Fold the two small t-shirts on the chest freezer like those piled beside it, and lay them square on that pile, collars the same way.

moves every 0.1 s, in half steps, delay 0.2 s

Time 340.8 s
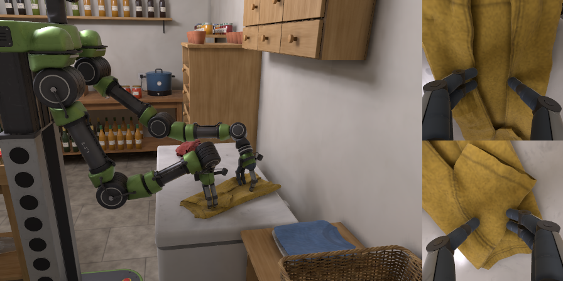C519 R499654514512599503526500403043t500470645i512530646m488530647e416627482 L540655548503600502547500412050t500534646i512467646m488467646e445595576

R467502522500516500500t500498500 L484502499500516500500
R467502524500516500500m500500499 L484502499500516500500
R465502526500518500500 L482502499500518500500
R464502528500520500500 L482502499500520500500
R464502530500520500500 L480502498500520500500
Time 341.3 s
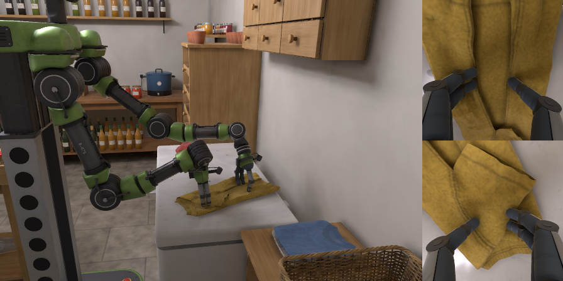C519 R494654518513599502517500401044t500469645i512530647m488530647e411629482 L538655548503600501538500408050t500534646i512467646m488467646e444596576

R463502532500520500500m500499501 L480502496500520500500
R463502532500520500500 L478502496500520500500
R463502532500522500500 L478502496500520500500m500499501
R464502530500522500500i500500499 L478502496500520502500
R466502530500520500500 L480502496500520502500
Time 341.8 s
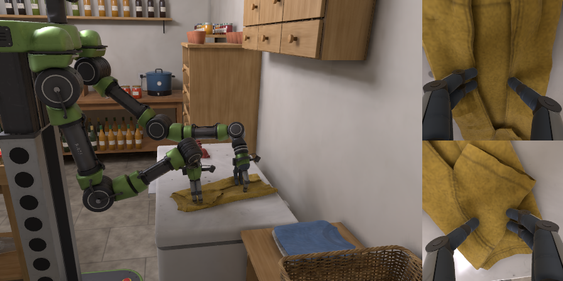C519 R487654524513599500502499400044t500469645i512530647m488530647e402630482 L535655547504600501524500403050t500534646i512467646m488467646e442598576

R466502530500520502500t500499501 L480502496500520500500
R468502529500518500500 L480502496500520500500
R470502527502518500500 L478502496500518500500
R472502527502516500500 L478504496500516500500
R475502524500516500500 L480504496500516500500
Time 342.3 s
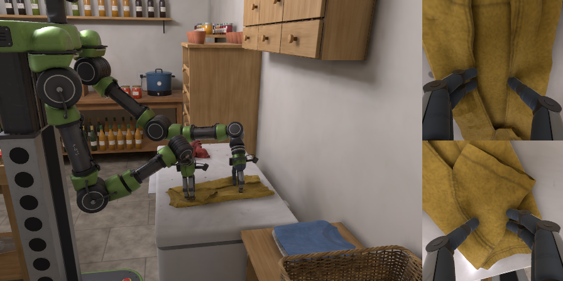C519 R480654530512599498488499401044t500469646i512530646m488530647e397631482 L531655546504600500510500401050t500534646i512467646m488467647e442599576

R477502522500514500500 L482502497500514502500
R480504519500512500500t500499500i500500501 L484502497500512502500
R482504517500510500500 L486502499500510500500
R488502512500508500500 L490502500500508500500
Lm500500499
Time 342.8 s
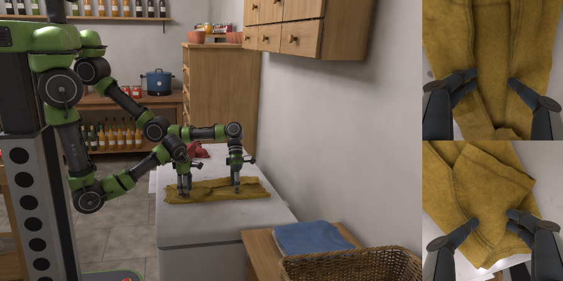C519 R476654534512599497478500403044t500469646i512530646m488530647e394631481 L528655545504600500500500400050t500534646i512467646m488467647e441600576

Rt500499500
hold
L496502499
Rm500501500 Lt500500499
R498498502t500499500 L496498499
R498492502 L498492502m500500501
R498484502i500500499 L498484502
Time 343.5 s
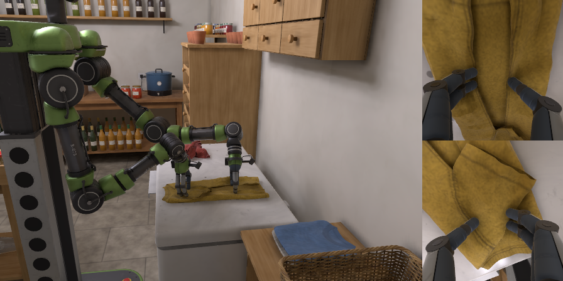C519 R475654536512599497475500403044t500469646i512530647m488530647e394631481 L528655545504600500497500400050t500534645i512467646m488467646e440601576

R498476502 L498476502t500500501
R498472500 L498470500
R498470500t500501500 L498470500
R498470500i500500501m500499500 L498470500
R498472500 L498470500
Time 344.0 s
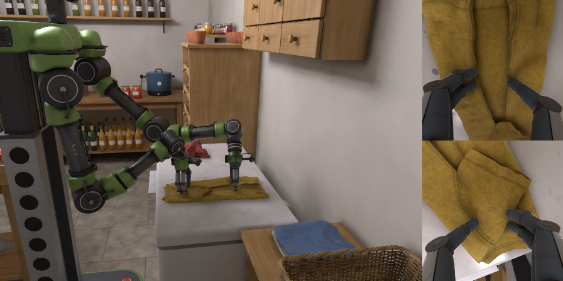C519 R475651536512599497475500403045t500468646i512530646m488530647e395631482 L527651545504600500497500400050t500534645i512467646m488467647e440601576

R498478502 L498476502
R498486502
L498492502
hold
hold
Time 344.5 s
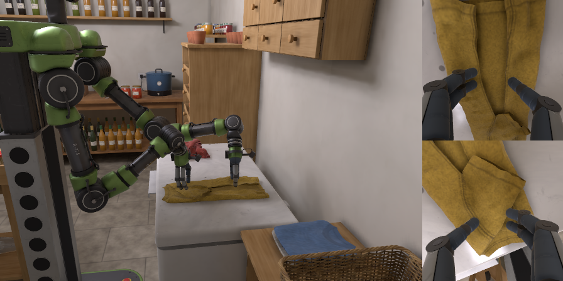C519 R475646536512599497475500403044t500469646i512530647m488530647e397631483 L527647545504600500497500400050t500534646i512467646m488467647e441600576

L498498500
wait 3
L498498500
hold
hold
R497492495502502502500t500495500i500505500m500505500 L493490507498494498500t500502500i500498500m500498500
R496486489504502503500 L484482517496486497500
R494482480506504503500m500505500 L469476537496482497500
R492482470507506503500 L453474556494478497500
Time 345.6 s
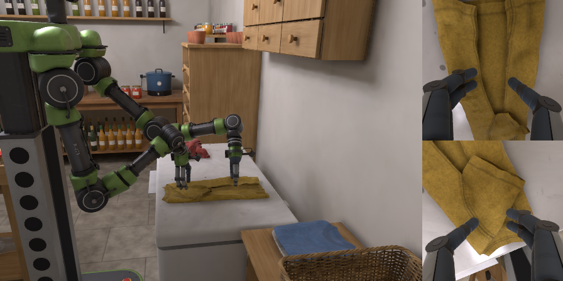C519 R475645535511599498475501403050t500466646i512533647m488532647e397631483 L527646546504600499500499400052t500535646i512466646m488466647e439602576

R489482459507506503500 L437474575495478495500
R487482453507506503500 L422474587495476495500
R483484448507506503500 L411476595495476495500
R480486445507506503500 L403478593494476497500
R480488447509506504500 L399484582494476497500
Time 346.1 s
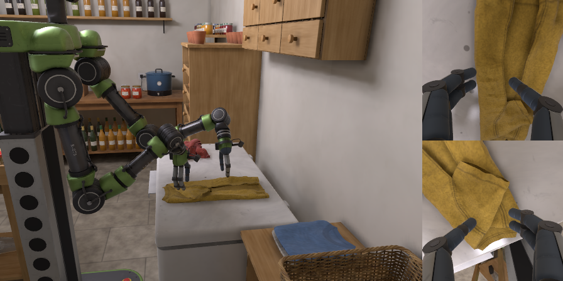C519 R473642528509600502471505404053t500464646i512534647m488535647e395631481 L517641559508600497514496401053t500536646i512465646m488465647e429611582

R480492453507506503500 L400486564494474497500
R481496462505508505500 L405492539496472499500
R479498472503510505500 L411496516496468501500
R479500480502512502500 L413498498497466504500
R479500484502514502500 L411500487497466506500
